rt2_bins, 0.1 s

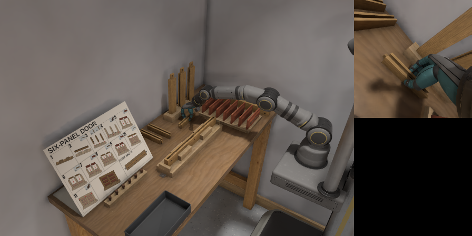R 709 90 26, 0 0 -100, 100 6 0, 17, tips 13 24 104, 18 53 105, 3 53 104. Base. Camera -74 1251 979, 49 -67 -56, -81 -59 0

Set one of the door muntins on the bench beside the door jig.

0 128 128 134 128 128 128 246 128 128 128 128 128 128 128 128 128 128 128 128
